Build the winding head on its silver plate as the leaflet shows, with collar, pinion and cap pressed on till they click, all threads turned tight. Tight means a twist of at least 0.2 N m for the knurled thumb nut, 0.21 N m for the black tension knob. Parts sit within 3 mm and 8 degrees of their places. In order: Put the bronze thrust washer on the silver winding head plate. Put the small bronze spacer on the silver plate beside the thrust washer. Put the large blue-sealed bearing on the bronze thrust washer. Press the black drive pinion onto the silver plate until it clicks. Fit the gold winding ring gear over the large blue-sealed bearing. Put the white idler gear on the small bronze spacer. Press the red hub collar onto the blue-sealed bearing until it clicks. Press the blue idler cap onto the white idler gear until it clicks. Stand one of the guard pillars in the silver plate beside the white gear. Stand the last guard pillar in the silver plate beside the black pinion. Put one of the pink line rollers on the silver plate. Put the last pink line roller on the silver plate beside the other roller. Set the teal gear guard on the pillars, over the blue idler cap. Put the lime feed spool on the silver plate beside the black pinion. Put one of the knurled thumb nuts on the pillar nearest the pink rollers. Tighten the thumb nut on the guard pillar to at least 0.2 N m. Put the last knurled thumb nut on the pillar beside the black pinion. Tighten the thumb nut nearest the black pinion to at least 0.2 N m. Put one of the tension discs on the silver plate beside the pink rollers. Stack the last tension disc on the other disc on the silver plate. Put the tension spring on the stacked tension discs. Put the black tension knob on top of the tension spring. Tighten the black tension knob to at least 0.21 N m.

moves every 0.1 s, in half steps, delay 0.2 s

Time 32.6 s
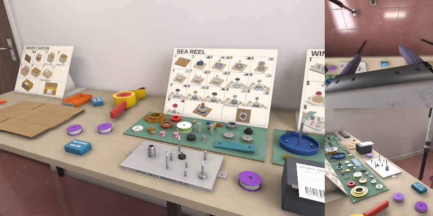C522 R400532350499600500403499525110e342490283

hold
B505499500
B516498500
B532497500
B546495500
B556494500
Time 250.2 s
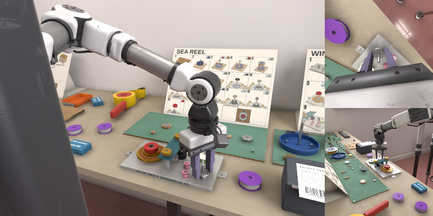C522 R516600376500600500412500452033e439506406

hold
R500500500500500500510
R500500500500500500508
hold
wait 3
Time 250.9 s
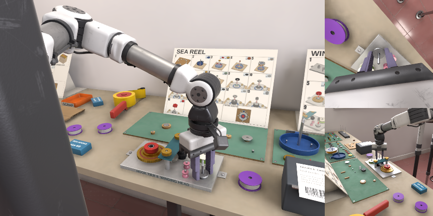C522 R516600376500600500412500452041e439506406

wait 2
R500488500
R500472500
R500446500
R503426505
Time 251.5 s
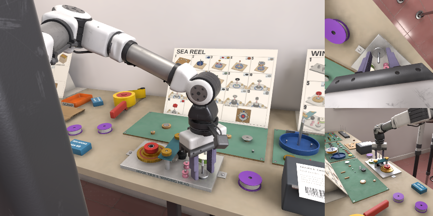C522 R516598376500600500412500452041e438504406

R520422520
R541432541
R561464561
R575494576500500500507
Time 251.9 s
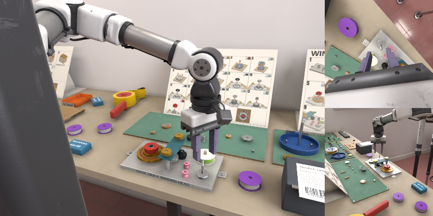C522 R520583380500600500412500452041e438497404

R580516579
R580524581
R578528579
R578528581
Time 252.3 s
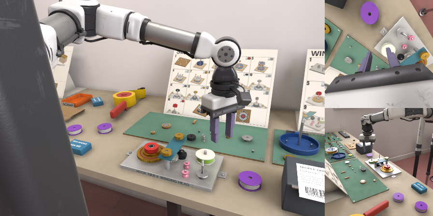C522 R536584396500600500412500452041e449502405

R578528579
R576528578
R571528573
R561528563
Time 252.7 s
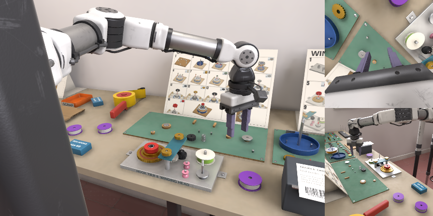C522 R552589412500600499412500452048e465510404

R541528541
R518526520
R505518507
hold
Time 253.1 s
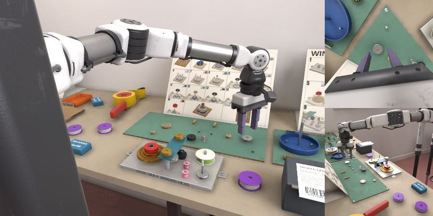C522 R561595421500600500412500452048e475516401

hold
hold
R500504500
R502510500
R502520500
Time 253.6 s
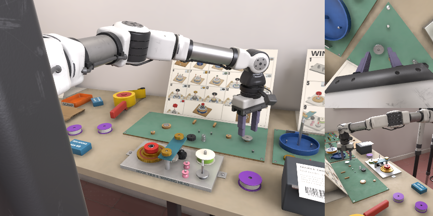C522 R561596421500600500412500452048e475516401

R500526500
R500522500
R500514500
R500508500
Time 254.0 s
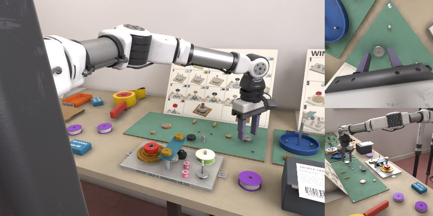C522 R561600421500600500412500452048e476519400

hold
hold
R500500500500500500460
R500498500500500500460
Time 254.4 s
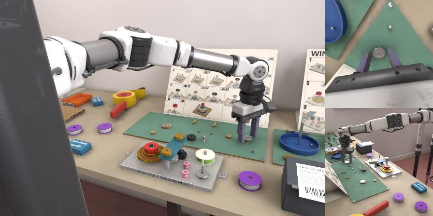C522 R561601421500600500412500452048e476519400

R500500500500500500460
R500500500500500500462
hold
hold
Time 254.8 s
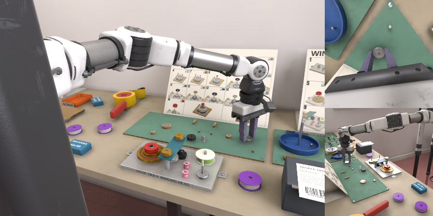C522 R561601421500600500412500452032e476519400

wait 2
R500488500
R496476497
R480464480
R459462459
R439466439
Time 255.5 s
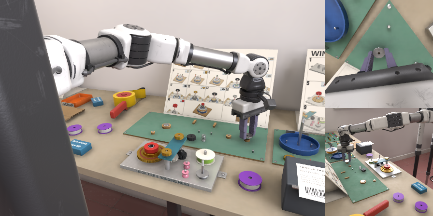C522 R558596418500600501412501452032e474516401

R427474426
R422478419
R420478419
R420478419
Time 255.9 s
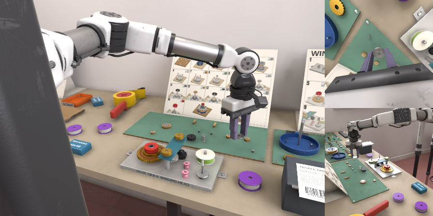C522 R544590404501600501412501452032e458508405

R420480419
R422480419
R422480419
R427484426
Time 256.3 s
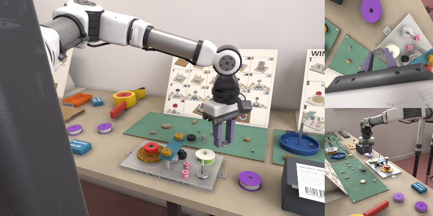C522 R527586387501600501412501452032e445501405

R437490437
R459504459
R482516480
R495516493
